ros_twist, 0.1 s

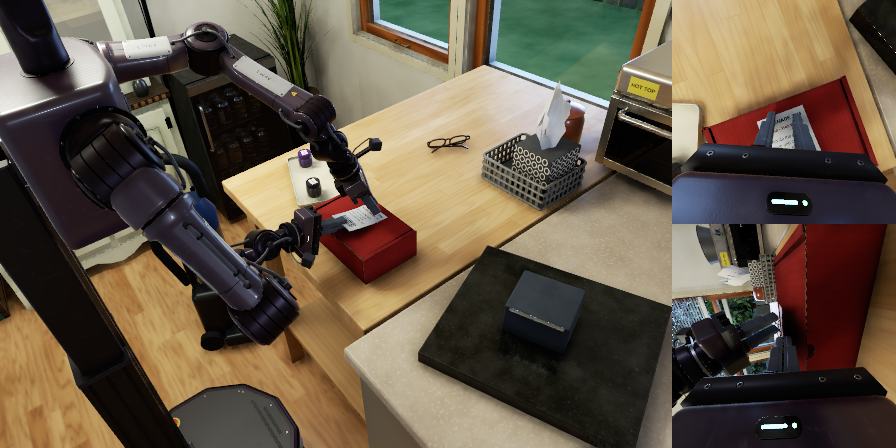R 488 -105 101, 97 1 -24, -24 0 -97, 0. L 585 -107 104, 39 -18 -90, -41 -91 0, 24. Base. Camera 28 -921 887, 37 67 -64, 83 -55 -10

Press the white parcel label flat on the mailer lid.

right_twist: {linear: {x: -0.003, y: 0.004, z: -0.001}, angular: {x: 0.00, y: 0.00, z: 0.00}}
right_gripper: {position: 0.012}
left_twist: {linear: {x: -0.001, y: 0.001, z: -0.044}, angular: {x: 0.00, y: 0.00, z: 0.00}}
left_gripper: {position: 0.024}
cmd_vel: {linear: {x: 0.000, y: 0.000}, angular: {z: 0.00}}
